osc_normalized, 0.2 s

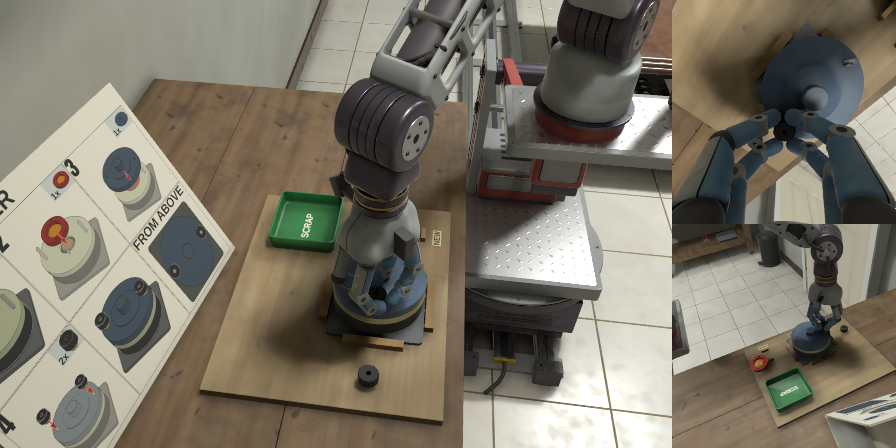R 836 -319 91, -1 1 -100, -69 72 1, 4, tips 19 -11 145, 18 9 145, -18 10 145, -18 -9 144. Base. Camera 1399 -283 720, -73 -11 -67, -15 99 0

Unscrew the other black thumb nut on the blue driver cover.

[-0.002, 0.001, -0.002, 0.000, 0.001, -0.545, 0.56, -0.002, -0.008, -0.001, 0.000, 0.012, 0.000, 0.000, 0.008, 0.002, 0.000, 0.000, 0.000, 0.000, 0.000, 0.000]
